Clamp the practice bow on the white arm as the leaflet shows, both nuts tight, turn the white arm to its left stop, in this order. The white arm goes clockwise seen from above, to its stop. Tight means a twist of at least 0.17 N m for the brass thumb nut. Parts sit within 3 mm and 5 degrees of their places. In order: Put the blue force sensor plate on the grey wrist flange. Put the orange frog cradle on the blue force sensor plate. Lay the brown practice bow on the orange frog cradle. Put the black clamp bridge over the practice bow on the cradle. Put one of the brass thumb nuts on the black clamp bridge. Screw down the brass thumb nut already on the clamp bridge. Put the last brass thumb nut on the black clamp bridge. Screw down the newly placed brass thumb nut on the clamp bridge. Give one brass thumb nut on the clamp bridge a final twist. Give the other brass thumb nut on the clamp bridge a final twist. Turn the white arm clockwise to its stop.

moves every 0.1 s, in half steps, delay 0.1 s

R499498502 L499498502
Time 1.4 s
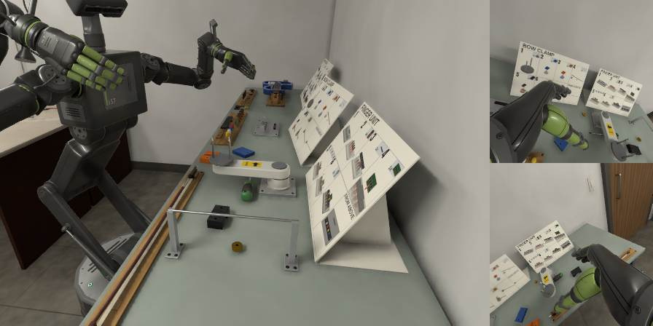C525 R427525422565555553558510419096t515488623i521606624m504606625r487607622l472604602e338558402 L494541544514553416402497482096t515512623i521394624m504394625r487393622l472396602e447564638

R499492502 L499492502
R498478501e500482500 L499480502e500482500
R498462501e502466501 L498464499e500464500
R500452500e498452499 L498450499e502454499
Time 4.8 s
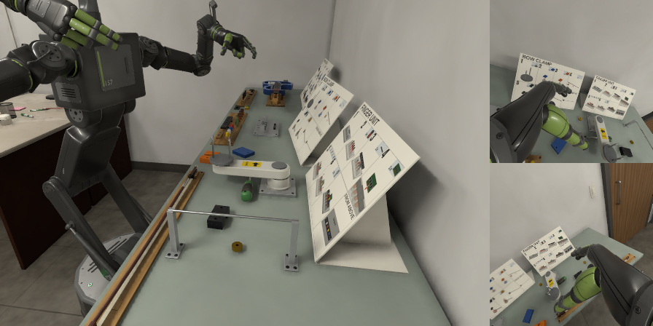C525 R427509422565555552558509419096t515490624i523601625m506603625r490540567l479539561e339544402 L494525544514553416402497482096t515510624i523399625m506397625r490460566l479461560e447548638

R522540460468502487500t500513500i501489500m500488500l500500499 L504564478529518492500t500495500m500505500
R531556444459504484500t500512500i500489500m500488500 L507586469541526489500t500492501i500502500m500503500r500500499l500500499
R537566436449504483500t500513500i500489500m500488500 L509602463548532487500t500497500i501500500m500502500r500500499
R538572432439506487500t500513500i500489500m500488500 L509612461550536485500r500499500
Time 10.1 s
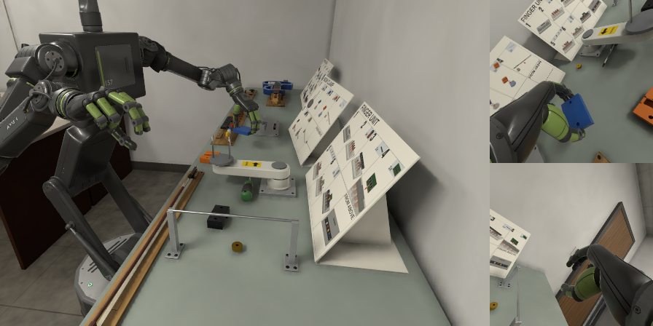C525 R449550381566564461555423468036t515521624i524572625m506573625r490540566l479539560e340578419 L502587534500600500418501558067t515494624i524413625m506413625r490459557l479460552e458558619

L503402547502476501500
L503414540500478500500
L502436530499482502500r500498499l500499499
L500456521499488502500
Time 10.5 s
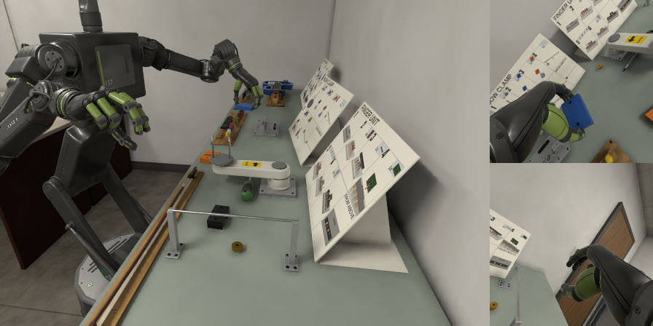C525 R449550381566564461555423468036t515521624i524572625m506573625r490540566l479539560e340578419 L503567543501600500409501542067t515494624i524413625m506413625r490459557l478459551e460551620

L501476511
hold
hold
L498498501
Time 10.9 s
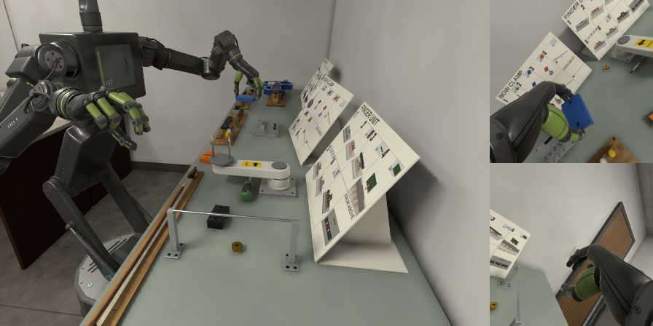C525 R449550381566564461555423468036t515521624i524572625m506573625r490540566l479539560e340578419 L503563545500600500408500539067t515494624i524413625m506413625r490457556l478458551e461550620

hold
B501496501
B502489504
B503480507
B505473509
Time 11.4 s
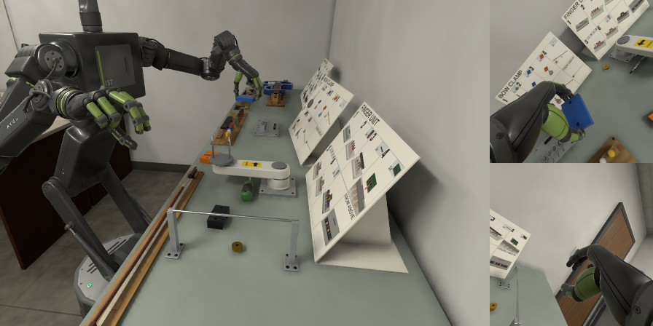C525 R450549380566564461556423468036t515521624i524572625m506573625r490540566l479539560e340578414 L503564544500600499408500539067t515494624i524413625m506413625r490457556l478458551e459550617

B507466511
B508459514
B508452517
B509448518
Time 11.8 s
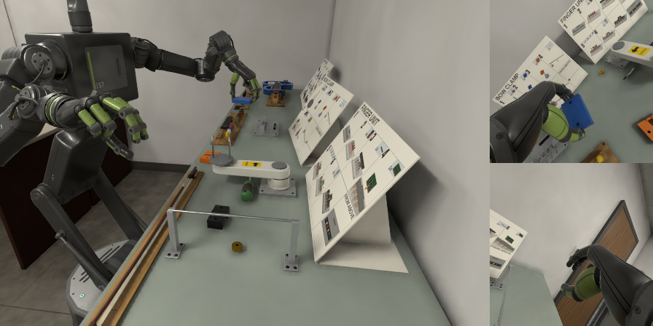C525 R452550367567564464557423470036t515521624i524572625m506573625r490540566l479539560e341578396 L499564532500600499406500535067t515494624i524413625m506413625r490457556l478458551e451550603

B511444519
B512440520
B512439521
B512437522
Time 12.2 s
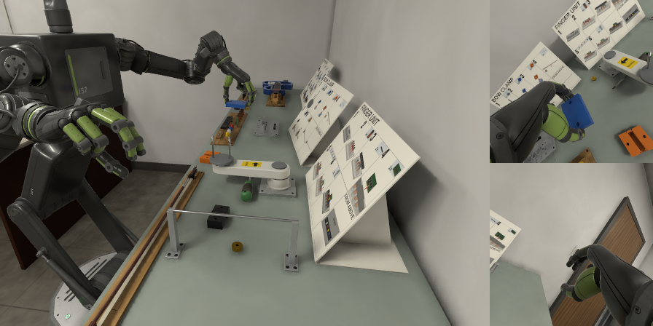C525 R457550347570564468559423474036t515521624i524572625m506573625r490540566l479539560e345578369 L494563515500600499404500530067t515494624i524413625m506413625r490457556l478458551e442550583

Lt502480499m499511499 B512437522
B512437521
B511439521
B510443520
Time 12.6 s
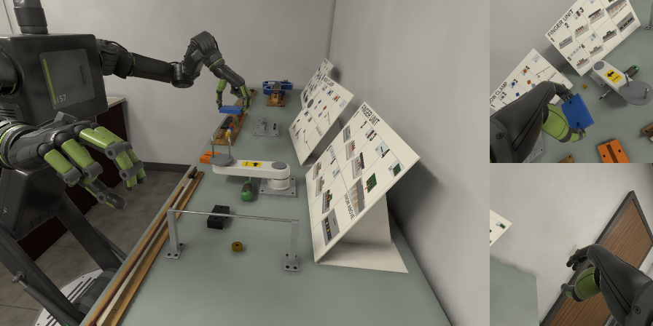C525 R463550326572564473560423477036t515521624i524572625m506573625r490540566l479539560e350578341 L489563496500600500403500523067t516494625i523412625m506413625r490457556l478458551e433550561

B510447518
B509452516
B508458514
B507464513
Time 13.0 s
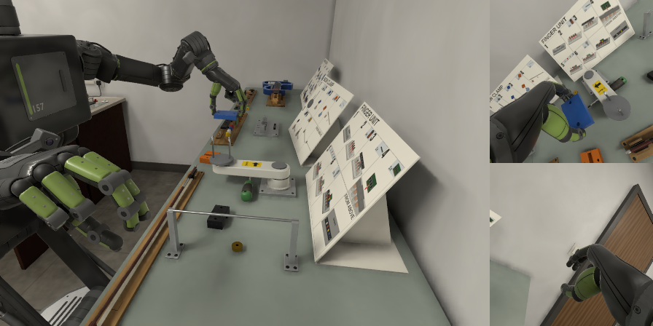C525 R470550309573564477561423481036t515521624i524572625m506573625r490540566l479539560e355578319 L486563480500600500402500518067t516495625i523412625m506413625r490457556l478458551e427550543

B506471510
B504478507
Lt499480499i500509500 B502486505
hold
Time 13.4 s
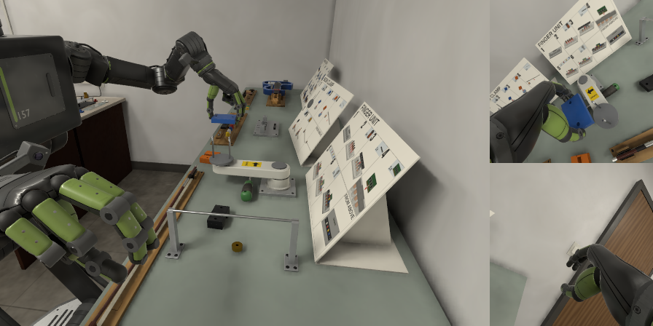C525 R473550300574564479562423482036t515521624i524572625m506573625r490540566l479539560e359578309 L485563472500600500401500515067t516495625i523412625m506413625r490457556l478458551e424550535

hold
hold
hold
hold
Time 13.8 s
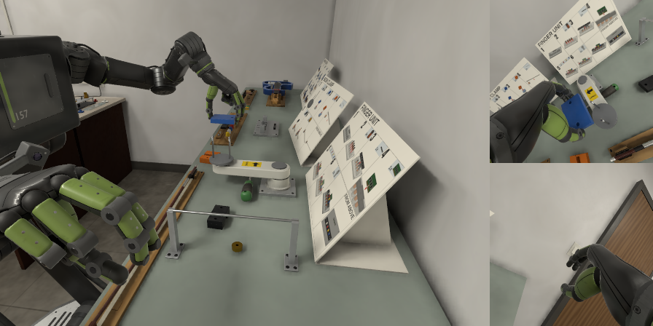C525 R474550301574564479562423483036t515521624i524572625m506573625r490540566l479539560e359578309 L485564473500600499401500515067t515494625i524413625m506413626r490457556l478458551e424550535

hold
hold
hold
hold
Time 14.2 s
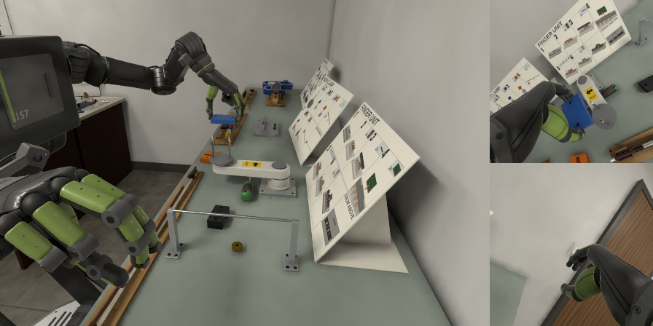C525 R474550300574564479562423482036t515521624i524572625m506573625r490540566l479539560e358578309 L485563472500600500401500515067t515494625i524413625m506413626r490457556l478458551e425550534

L494504486
L490510468
L489512459
L490512464
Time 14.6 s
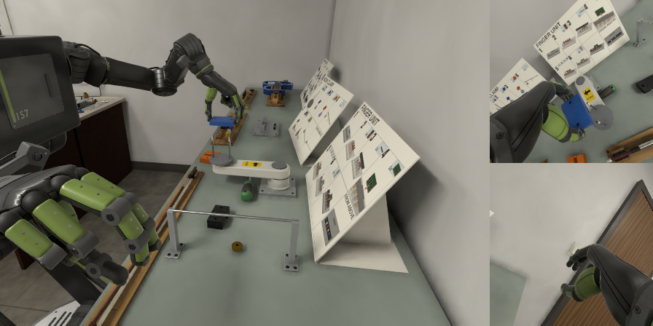C525 R474550300574564479562423483036t515521624i524572625m506573625r490540566l479539560e359578309 L484565468500600499401500515067t515494625i524413625m506413626r490457556l478458551e427552531

L492520479
L495528494
L497524503
L497514503
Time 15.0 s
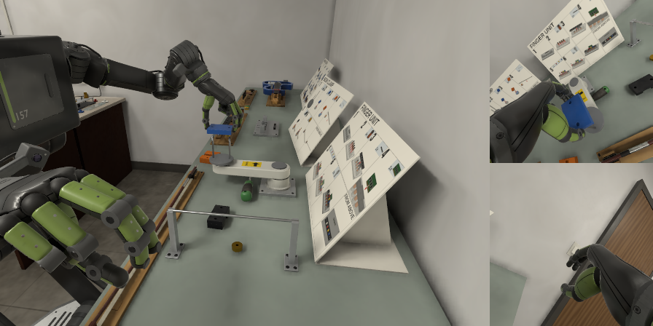C525 R474550300574564479562423482036t515521624i524572625m506573625r490540566l479539560e358578309 L483570463500600500401500515067t515494625i524413625m506413626r490457556l478458551e427554530

L498504501
hold
hold
L498498501
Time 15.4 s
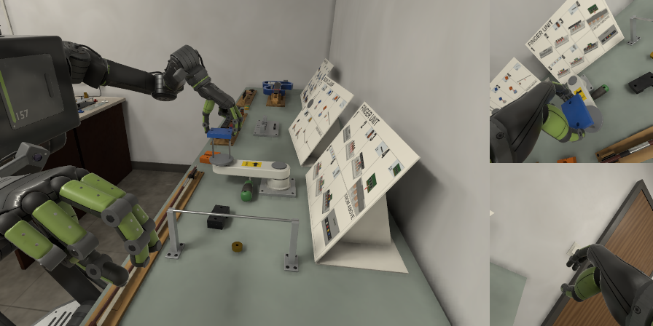C525 R474550300574564479562423483036t515521624i524572625m506573625r490540566l479539560e359578309 L483572463500600500401500515067t515494625i524413625m506413626r490457556l478458551e426555530

L498500501
L498502499
L498504499
L498504501
L499502502
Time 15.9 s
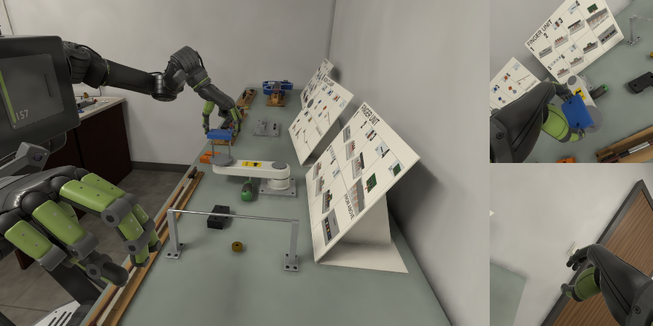C525 R474550300574564479562423483036t515521624i524572625m506573625r490540566l479539560e359578309 L483573463500600500401500515067t515494625i524413625m506413626r490457556l478458551e426555530

L499500502
hold
L498498501
hold
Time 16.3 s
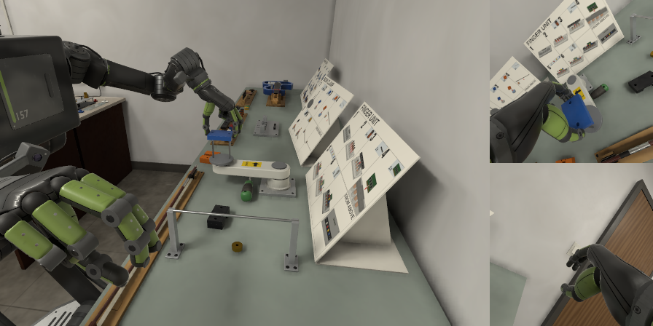C525 R474550300574564479562423483036t515521624i524572625m506573625r490540566l479539560e359578309 L483574463500600500401500515067t515494625i524413625m506413626r490457556l478458551e426555530

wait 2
L498514501
L498530501
L498542501
L498546501
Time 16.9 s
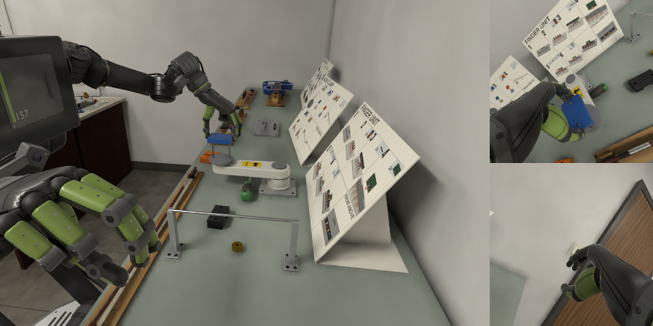C525 R474550300574564479562423483036t515521624i524572625m506573625r490540566l479539560e359578309 L483578463500600500401500515067t515494625i524413625m506413626r490457556l478458551e424558531

L496548501
L496546501
L498534501
L497522503t501485499i500507500m500508499
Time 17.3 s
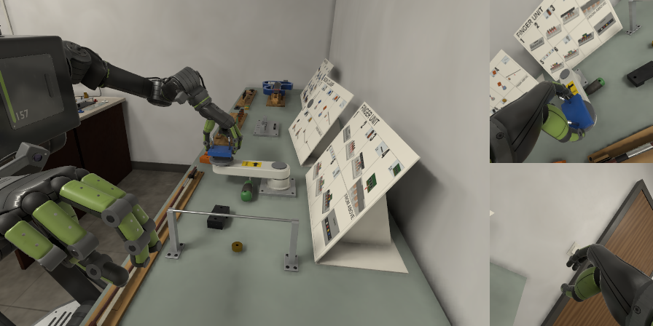C525 R474550300574564479562423483036t515521624i524572625m506573625r490540566l479539560e359578309 L483589463500600499401500515067t515494625i524412625m506413626r490457556l478458551e421562532

L497510503t500495500i500502500m500503500
Lt500501500i500499500m500499500
Lt500503500i500497500m500497500
Lt500505500i500495500m500495500
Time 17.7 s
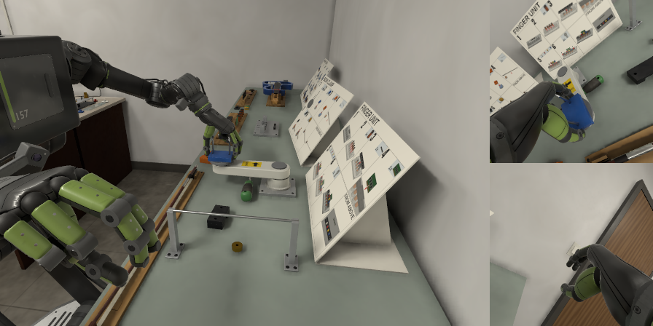C525 R473550300574564479562423483036t515521624i524572625m506573625r490540566l479539560e358578309 L483591463500600499401500515071t515496624i524410625m506410626r490457556l478458551e420562532

Lt500506500i500494500m500494500r500502504l500502504
Lt500503500i500497500m500496500r500501503l500501503
Lm500499500r500502507l501502506
Lr500500504l501500503
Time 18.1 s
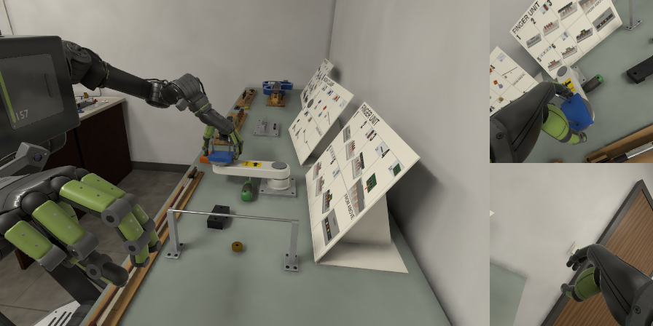C525 R474550300574564479562423483036t515521624i524572625m506573625r490540566l479539560e359578309 L483591464500600499401500515081t515501624i524406625m506405626r490459560l478460554e420562532

Lr500500504l500500503
Lr500500502l500500502
Lr500500502
hold
L498494499r500501501l501500501
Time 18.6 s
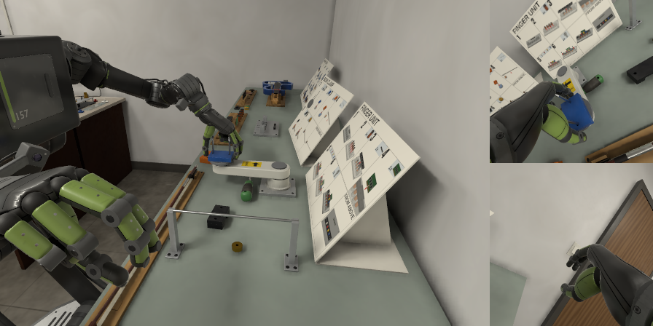C525 R474550300574564479562423483036t515521624i524572625m506573625r490540566l479539560e359578309 L483591463500600499401500515080t515501624i524406625m506406626r490459565l478460558e420562532

L498476499r500501501
L498454501l500501501
L498424508500506500500l500501501
L495406517500516500500
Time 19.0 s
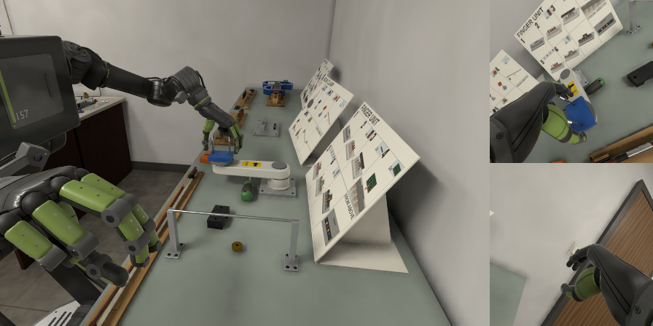C525 R474550300574564479562423483036t515521624i524572625m506573625r490540566l479539560e359578309 L483581464500600499401500517080t515501624i524406625m506406626r490460566l478461559e423559532

L488426542500538500500
L479464567500558500500
L475500578500568500500
L475520580498570499500
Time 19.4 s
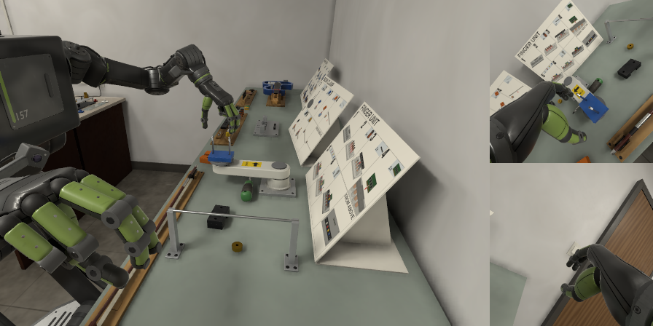C525 R473550300574564479562423483036t515521624i524572625m506573625r490540566l479539560e358578309 L479572475500600501415499552080t515501624i524406625m506406626r490460566l479461560e413550544

L477530581498572499500
L477532579500572500500t500503500i500497500m500497500
L476532576500570500500
L474532576500572500500
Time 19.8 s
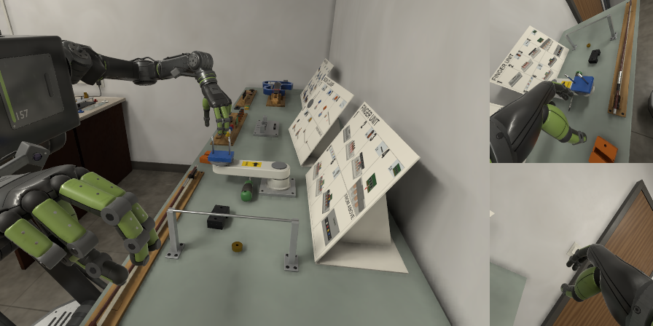C525 R474550300574564479562423483036t515521624i524572625m506573625r490540566l479539560e359578309 L474579492500600500453500589085t515503624i524403625m506403626r490460566l479461560e402544551

L475532574500572500500
L476534570500572500500
L479538558500568500500
L483540543500562500500
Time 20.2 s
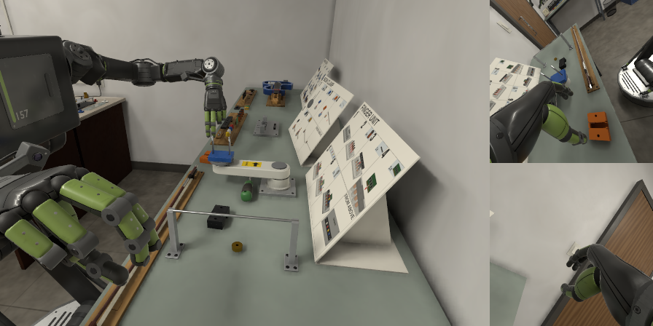C525 R474550300574564479562423483036t515521624i524572625m506573625r490540566l479539560e359578309 L470587507501600499504501600086t515504624i524403625m506403626r490460566l479461560e403547549

L488536521502548501500
L492528506504532501500
L496516501502518501500
hold
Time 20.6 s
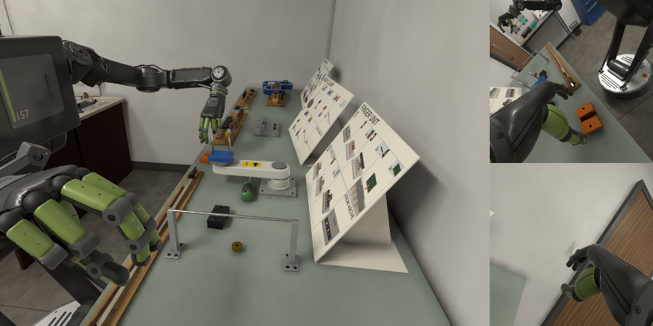C525 R474550300574564479562423483036t515521624i524572625m506573625r490540566l479539560e359578309 L469593511500600499530500595086t515504624i524403625m506403626r490460566l479461560e407551546

hold
hold
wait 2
L499498498
hold
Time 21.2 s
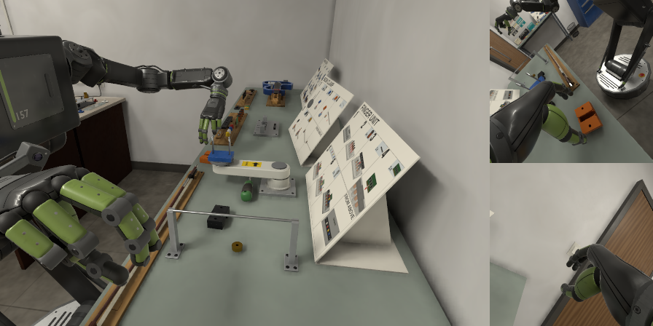C525 R474550300574564479562423483036t515521624i524572625m506573625r490540566l479539560e359578309 L469593510500600500530500595086t515504624i524403625m506403626r490460566l479461560e408551546

hold
L498498499
hold
L498502499
L499512498
L497526495e501504498
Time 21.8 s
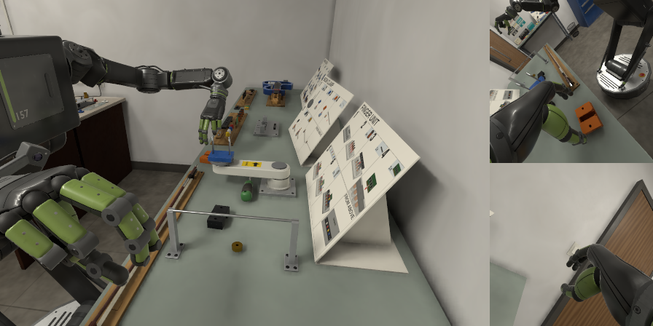C525 R474550300574564479562423483036t515521624i524572625m506573625r490540566l479539560e359578309 L469594510500600500530500595086t515504624i524403625m506403626r490460566l479461560e408552546

L497546495e501510496
L499558496500502500500
L499558498
L498548499
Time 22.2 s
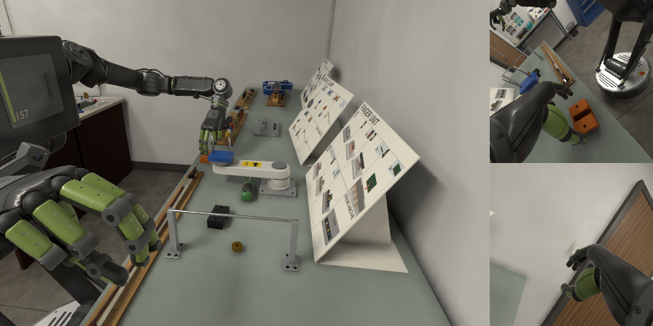C525 R474550300574564479562423483036t515521624i524572625m506573625r490540566l479539560e359578309 L469606509500600499531501595086t515504624i524403625m506403626r490460566l479461560e408555544

L496538499
L496526499
L496512499
L498502499
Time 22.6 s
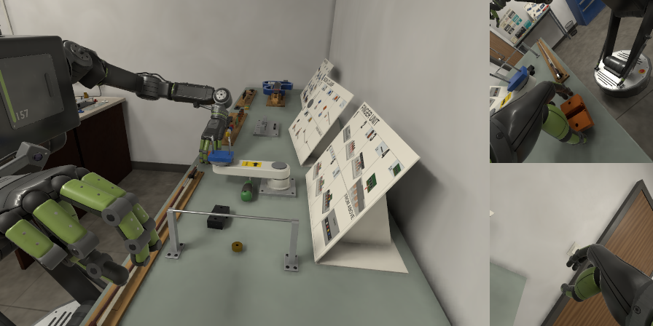C525 R474550300574564479562423483036t515521624i524572625m506573625r490540566l479539560e359578309 L469612509500600499531501595086t515504624i524403625m506403626r490460566l479461560e408558543

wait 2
L500498500t500497500i500504500m500503500
L502498501t500495501i500502501m500502500l500500499
Lt500496500i500504500m500504500l501500500
Lt500495500m500502500
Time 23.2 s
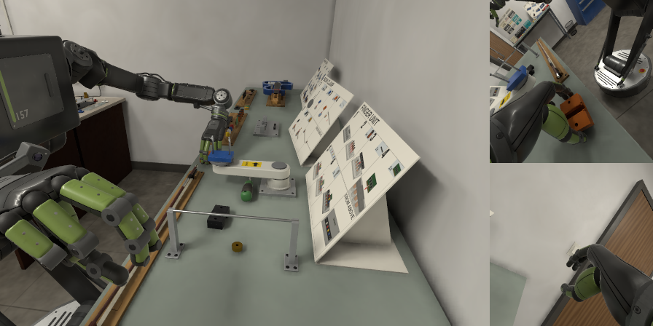C525 R474550300574564479562423483036t515521624i524572625m506573625r490540566l479539560e359578309 L470612509500600499531501595081t515500625i524405626m506405626r490460566l478461559e408558543

Lt500493501i500504500m500504500r500500499l500500499
Lt500498500i500503500m500504500r500500501l500499500
Lt500498500i500504500m500505500l500500501
Lm500505500r500500501l500500501
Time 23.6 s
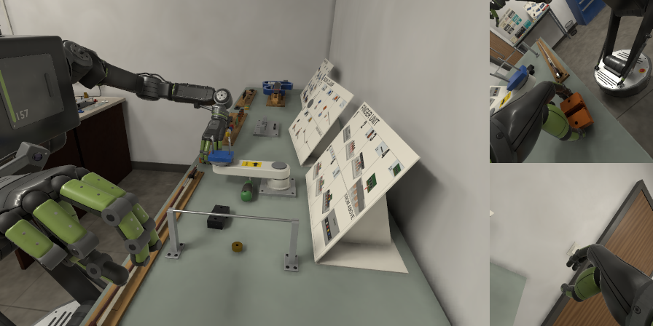C525 R474550300574564479562423483036t515521624i524572625m506573625r490540566l479539560e359578309 L470612509500600499531501595071t515496625i524410626m506410626r490460566l479461559e408558543

Lt500503500i500504500m501505500
Lt500497500i500501500m500502500r500500499
Lt500487500i500504500m500504499r500500497l500500498
Lt501477499i499508500m500507499l501500497
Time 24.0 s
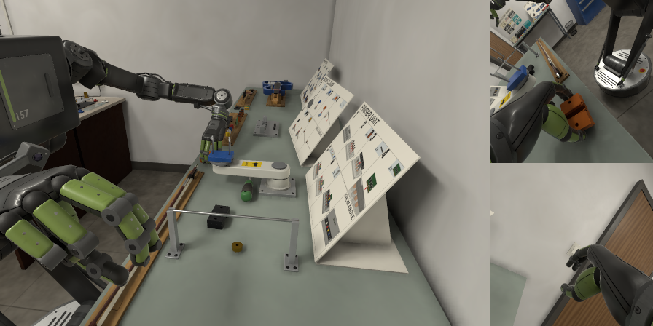C525 R474550300574564479562423483036t515521624i524572625m506573625r490540566l479539560e359578309 L470612509500600499531501595069t515496625i524412626m506412626r490460565l478461559e408558543

Li499509500m500509499r500500497
L498496499t501479498i499512499m500512498r500500497l501499497
L501480498500498500500t501479498r500500497
L502460494500492500500r500500497l500500498
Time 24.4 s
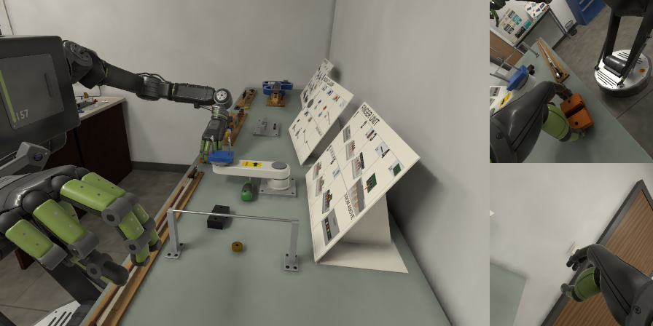C525 R474550300574564479562423483036t515521624i524572625m506573625r490540566l479539560e359578309 L470611509500600499530501595067t515495625i524413625m506413625r490460561l479460556e408557543

L507444481501474498500t501478498i499511500r500500497l500500498
L511438468501456498500
L514440458500444500500t501479499i499510500m500510499r500499497l500499498
L517446455500438500500
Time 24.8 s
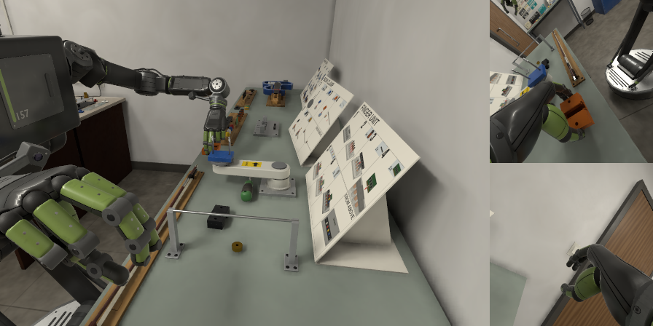C525 R474550300574564479562423483036t515521624i524572625m506573625r490540566l479539560e359578309 L472599503500600500502500600067t516495625i523413625m506413625r490460558l479460553e405553547

L520450454500434500500t500481499i500509500m500509499l500499498
L520450454498434499500r499499499e487470515
L520448454498434499500l500499499
L518448451498436499500r500498499
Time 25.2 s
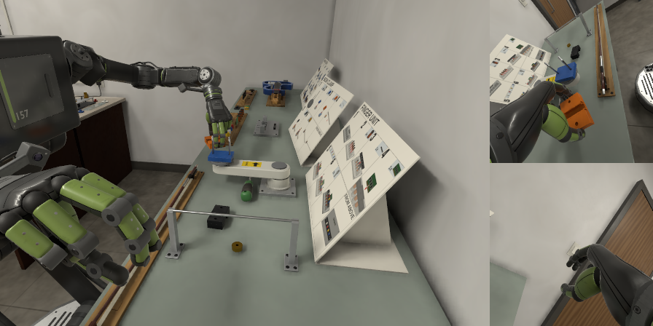C525 R474550300574564479562423483036t515521624i524572625m506573625r490540566l479539560e359578309 L476589493500600500454499589067t515495625i524413625m506413625r490459557l478459551e402547550

L516448451498436499500
L516450451500434500500
L518450451500434500500
L518450451500434500500
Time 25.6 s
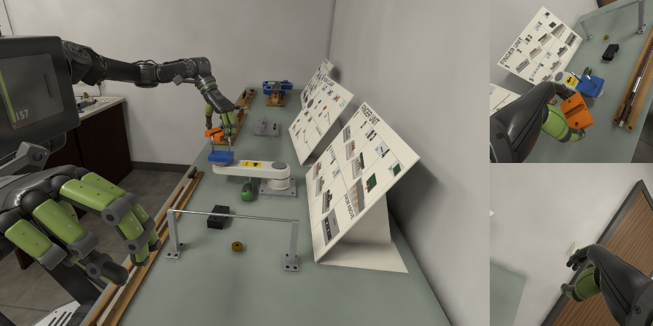C525 R474550300574564479562423483036t515521624i524572625m506573625r490540566l479539560e359578309 L480578482500600500418500557067t515495625i524413625m506413625r490457556l478458551e408548547

L517454455500438500500
L515458461500446500500
L510468472500460500500t502482499m499509499
L504478480500474500500
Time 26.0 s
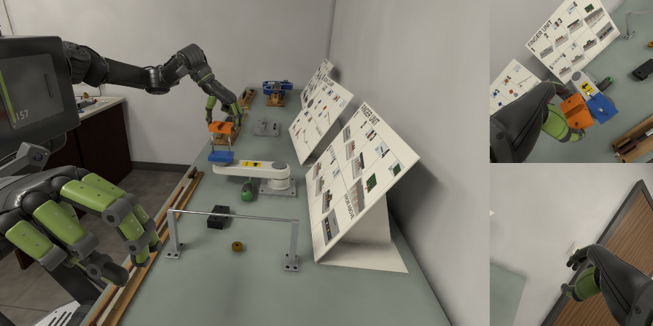C525 R474550300574564479562423482036t515521624i524572625m506573625r490540566l479539560e359578309 L484570474500600500402500520067t515495625i524413625m506413625r490457556l478458551e420551538

L500488492500486500500
hold
hold
L498498501
hold
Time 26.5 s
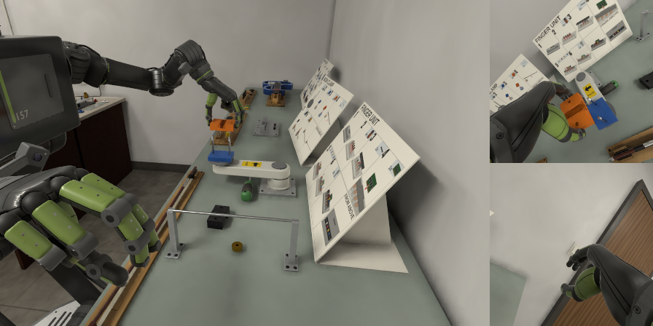C525 R474550300574564479562423483036t515521624i524572625m506573625r490540566l479539560e359578309 L484569473500600500401500514067t516495625i524413625m506413625r490457556l478458551e422552536

L496498491
L495500474
L493502460500502500500t500481499m500509499
L491502458
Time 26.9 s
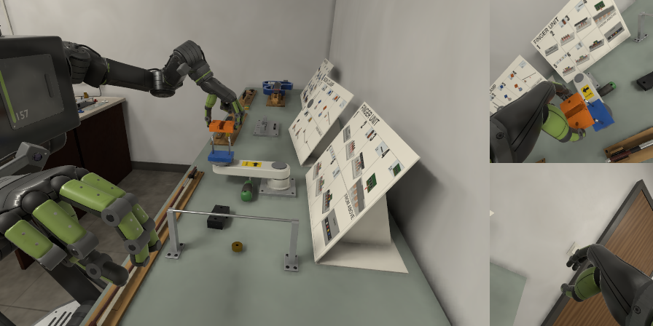C525 R474550300574564479562423483036t515521624i524572625m506573625r490540566l479539560e359578309 L484569468500600500401500515067t516495625i524413625m506413625r490457556l478458551e425553532

L494504469
L496506486
L498506499
L497506503
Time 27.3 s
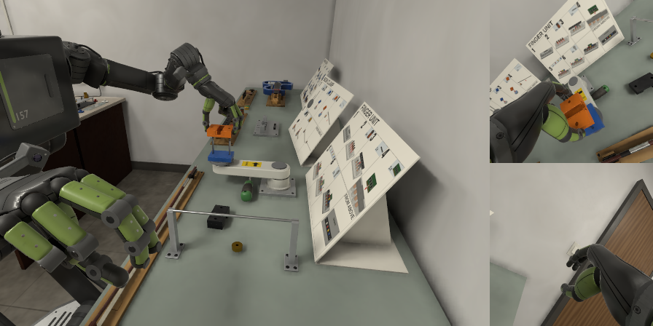C525 R474550300574564479562423482036t515521624i524572625m506573625r490540566l479539560e359578309 L483571463500600500401500515067t516495625i524413625m506413625r490457556l478458551e427554530

hold
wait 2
L499500502
L499502502
L498502501
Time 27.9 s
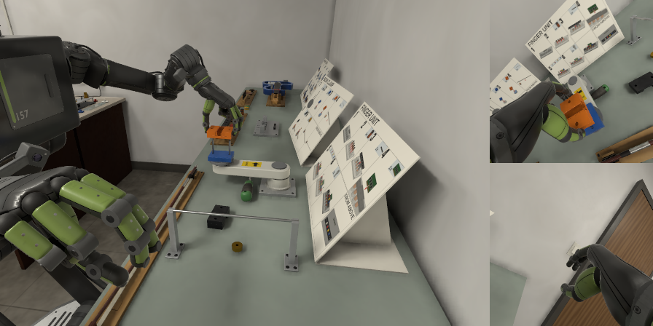C525 R474550300574564479562423483036t515521624i524572625m506573625r490540566l479539560e359578309 L483572464500600500401500515067t516495625i524413625m506413625r490457556l478458551e427555530

L498504501
L498504501
L498504501
hold
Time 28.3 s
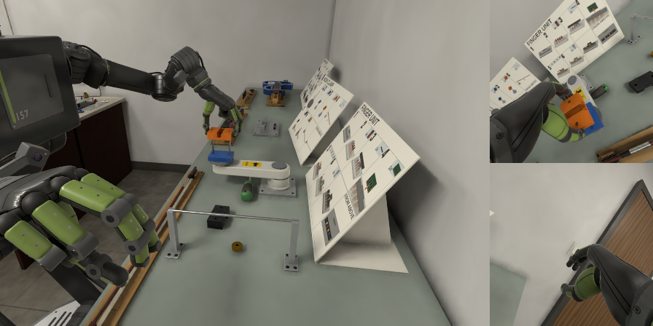C525 R474550300574564479562423483036t515521624i524572625m506573625r490540566l479539560e359578309 L483573464500600500401500515067t516495625i524413625m506413625r490457556l478458551e426555530

hold
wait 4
L499496504
Lt499481499
L498498501
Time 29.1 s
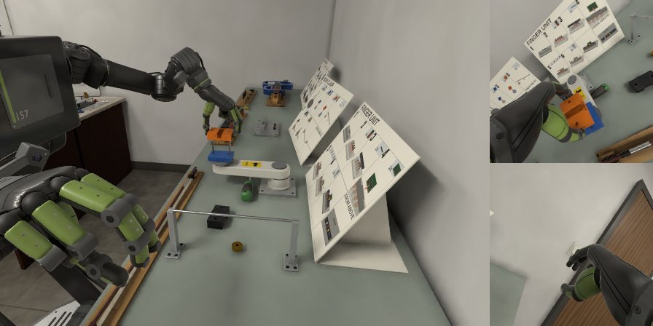C525 R474550300574564479562423483036t515521624i524572625m506573625r490540566l479539560e359578309 L483573464500600500401500515067t516495625i524413625m506413625r490457556l478458551e426555530

hold
L498502501
L498516501
L497534503
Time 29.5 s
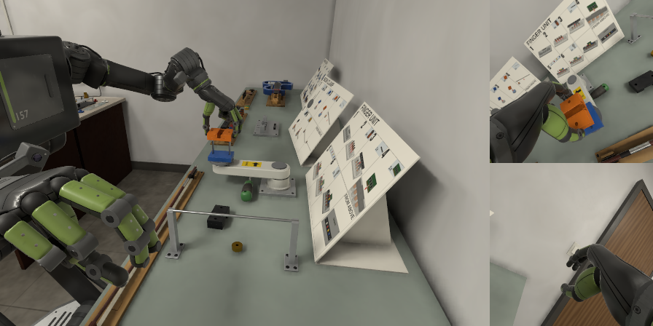C525 R474550300574564479562423483036t515521624i524572625m506573625r490540566l479539560e359578309 L483575464500600500401500515067t515495625i524413625m506413625r490457556l478458551e426556530

L497548503
L497552503
L497542503
L498528501t500486499i500507500m500507499
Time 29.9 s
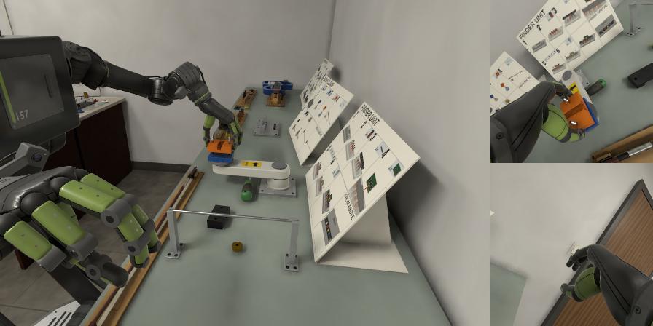C525 R474550300574564479562423482036t515521624i524572625m506573625r490540566l479539560e359578309 L483585464500600500401500515067t515494625i524413625m506413625r490457556l478458551e422560532

L498514501t500495500i500502500m500502500
Lt500501500i500499500m500499500
Lt500503500i500497500m500497500
Lt500505500i500495500m500495500
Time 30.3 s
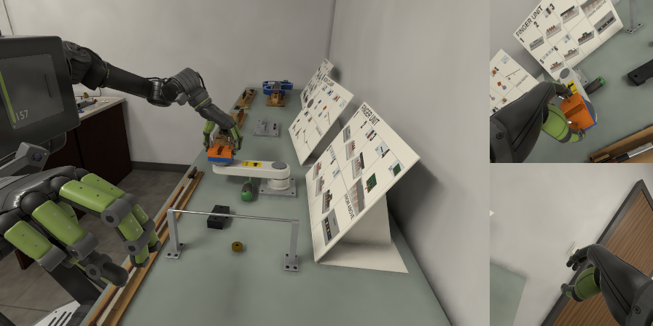C525 R474550300574564479562423483036t515521624i524572625m506573625r490540566l479539560e359578309 L483587464500600500401500515071t515497624i524411625m506411625r490457556l478458551e422561532

Lt500505500i500494500m500494500r500500503l501502502
Lt500503500i500496500m500496500r500501504l501503503
Lm500499500r500502507l500502505
Lr500501504
